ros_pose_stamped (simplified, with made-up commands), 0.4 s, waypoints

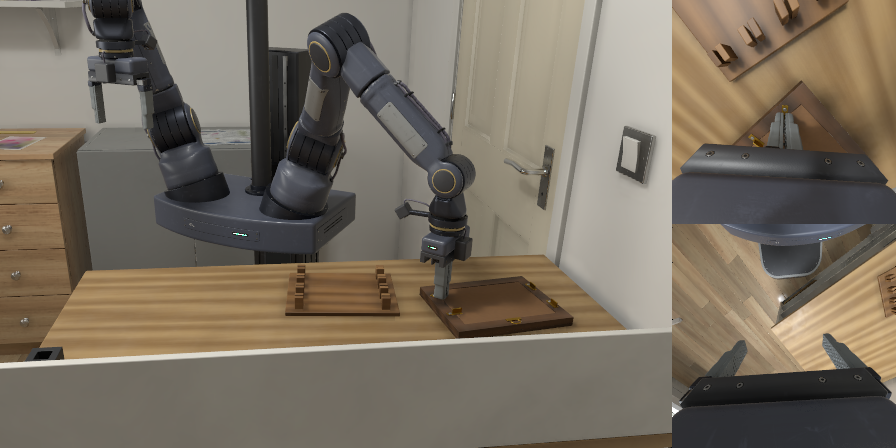R 369 -78 308, 0 0 -100, 0 100 0, 110. L 289 571 33, 1 0 -100, -98 18 0, 2. Base. Camera 1299 786 547, -86 -37 -35, -40 92 2
right_pose: {position: {x: 0.3694, y: -0.0780, z: 0.3084}, orientation: {x: 0.000, y: -1.000, z: 0.000, w: 0.001}}
right_gripper: {position: 0.1100}
left_pose: {position: {x: 0.2887, y: 0.5707, z: 0.0329}, orientation: {x: -0.639, y: 0.770, z: -0.001, w: 0.003}}
left_gripper: {position: 0.0018}
base: {forward: 0.0000, left: 0.0000, turn_left: 0.000}

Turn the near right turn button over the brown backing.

right_pose: {position: {x: 0.3695, y: -0.0778, z: 0.3084}, orientation: {x: 0.000, y: -1.000, z: 0.001, w: 0.000}}
left_pose: {position: {x: 0.2796, y: 0.5679, z: 0.0283}, orientation: {x: -0.865, y: 0.502, z: 0.000, w: 0.003}}
left_gripper: {position: 0.0000}
